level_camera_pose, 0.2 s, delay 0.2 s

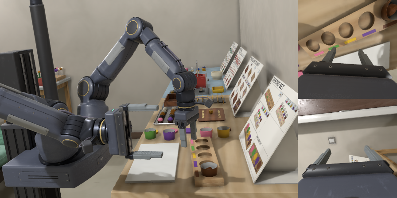R -8 260 762, 96 0 -28, 0 100 0, 110. L 110 440 1160, 0 100 -1, -54 0 -84, 72. Base. Camera 520, -2 22 97, 100 9 0
R498565441596500472500600500110 L527610540500600499446500416072 B500500500

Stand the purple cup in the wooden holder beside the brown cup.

R498565440596500472500600500110 L522610563500600500439500421072
